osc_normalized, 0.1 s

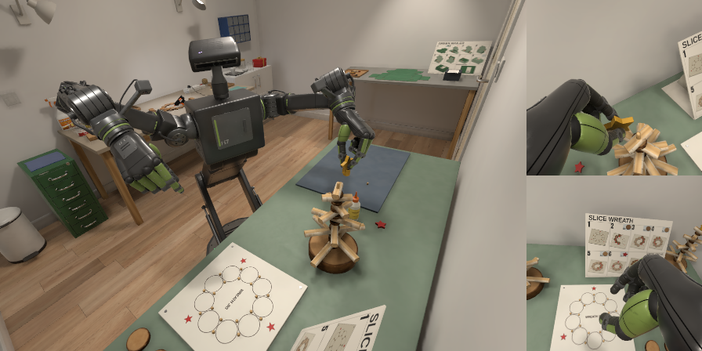R 521 -299 378, 1 43 -90, 100 -1 1, 18, tips 15 23 124, 15 70 125, 6 43 75, -10 40 66, -21 39 60. L 620 107 326, 15 -39 -91, -96 -29 -3, 0, tips 15 -38 124, 17 -56 125, 7 -45 63, -10 -42 56, -22 -42 51. Base. Camera 1014 -321 671, -76 36 -55, 48 87 -9

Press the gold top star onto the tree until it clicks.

[0.000, 0.000, 0.000, 0.000, 0.000, 0.000, 0.63, 0.000, 0.000, 0.000, 0.000, 0.000, 0.000, 0.000, 0.000, 0.000, 0.000, 0.000, 0.000, 0.000, 0.000, 0.000, 0.003, -0.015, -0.003, 0.000, 0.000, 0.014, 1.00, 0.009, -0.001, -0.002, 0.000, 0.000, 0.000, 0.000, 0.000, 0.000, 0.000, 0.000, 0.000, 0.000, 0.000, 0.000, 0.000, 0.000, 0.000]
